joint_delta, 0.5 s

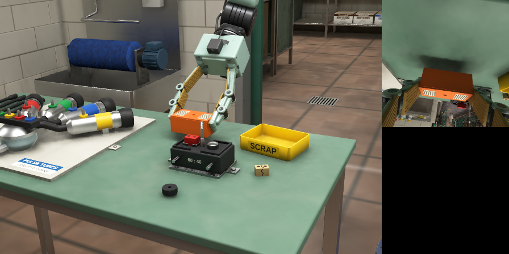R joints 64 52 112 -75 -47 19, 615 -644 57, 80 -1 -60, 1 100 -1, 99. Torso joints 163. Camera 1541 -139 424, -82 -46 -35, -47 88 -4

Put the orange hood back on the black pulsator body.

R431427521532534550490
